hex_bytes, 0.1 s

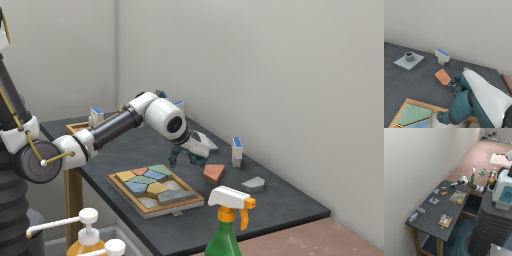R 17 692 1543, -18 90 40, 92 0 39, 43, tips 15 7 125, 15 87 125, 7 44 74, -10 40 66, -21 39 59. Camera 764, 2 36 93, 100 -4 0

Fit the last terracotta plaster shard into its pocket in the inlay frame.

86B8DD85376185792D8DA800800800800800800800800800800800800800800800
